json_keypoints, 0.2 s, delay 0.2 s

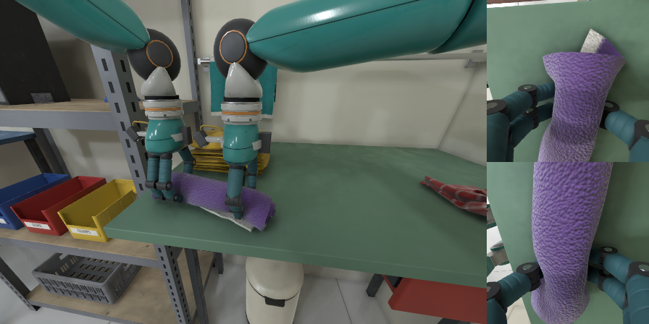R 448 2 881, -4 0 -100, 97 -23 -4, 26, tips 0 -25 143, 12 19 145, -12 19 145. L 488 133 882, -3 0 -100, 97 -25 -3, 26, tips 0 25 144, 12 -19 145, -12 -18 145. Base. Head 0 24. Camera 200 0 1074, 91 0 -41, 0 -100 0
{"right": {"points": [452.7, 2.3, 1001.1, 425.5, 7.7, 882.0, 470.7, -2.8, 880.3], "thumb": [0.0, -24.7, 143.5], "index": [11.5, 18.6, 144.7], "middle": [-11.5, 19.1, 144.7]}, "left": {"points": [492.1, 133.2, 1001.7, 510.4, 126.9, 881.0, 465.5, 138.4, 882.5], "thumb": [0.0, 24.9, 143.6], "index": [11.5, -18.7, 144.8], "middle": [-11.5, -18.4, 144.8]}, "base": [0.0, 0.0, 0.000], "head": [-0.001, 0.418]}

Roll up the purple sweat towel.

{"right": {"points": [451.2, 2.3, 1001.2, 424.1, 7.7, 882.2, 469.1, -2.7, 880.4], "thumb": [0.0, -25.9, 144.8], "index": [11.5, 16.6, 145.6], "middle": [-11.5, 17.0, 145.7]}, "left": {"points": [491.1, 133.2, 1001.7, 510.0, 126.8, 881.0, 463.9, 138.6, 882.6], "thumb": [0.0, 27.0, 145.6], "index": [11.5, -18.1, 146.3], "middle": [-11.5, -17.4, 145.8]}, "base": [-0.1, -0.1, 0.000]}
